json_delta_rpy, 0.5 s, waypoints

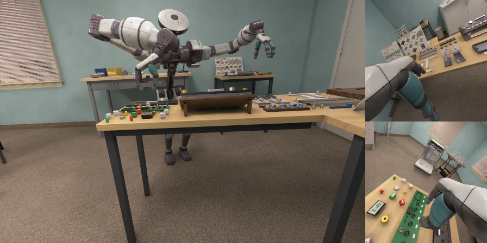R 721 -318 880, -1 -3 -100, -38 -92 3, 27, tips 21 25 153, 22 91 155, 9 54 93. L 520 572 1019, 0 0 -100, -100 0 0, 119, tips 22 14 152, 30 -130 154, 6 -130 154. Base. Camera 1595 -401 969, -91 27 -31, 30 95 -5

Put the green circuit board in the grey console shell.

{"right": {"position": {"x": 23.4, "y": -29.3, "z": -84.5}, "rotation": {"roll": -0.4, "pitch": -0.1, "yaw": -0.9}, "thumb": {"thumb_x": 0.2, "thumb_y": 0.7, "thumb_z": -0.3}, "index": {"index_x": -0.5, "index_y": -0.2, "index_z": -0.2}, "middle": {"middle_x": 0.0, "middle_y": 0.0, "middle_z": 0.4}}, "left": {"position": {"x": 0.0, "y": -0.2, "z": 0.3}, "rotation": {"roll": 0.1, "pitch": 0.1, "yaw": 0.0}}, "base": {"forward": 0.0, "left": 0.1, "turn_left": 0.0}}
